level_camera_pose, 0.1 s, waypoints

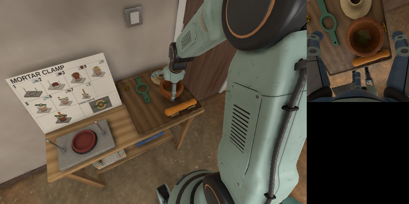R 84 546 508, -6 95 31, 92 17 -36, 142, tips 0 -91 141, 78 45 142, -78 45 142. Base. Camera 706, 0 82 58, 100 0 0
R521636377494595531592517464142t500500500i500500500m500500500 B500500500

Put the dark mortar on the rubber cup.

R525640381497594533591516462142
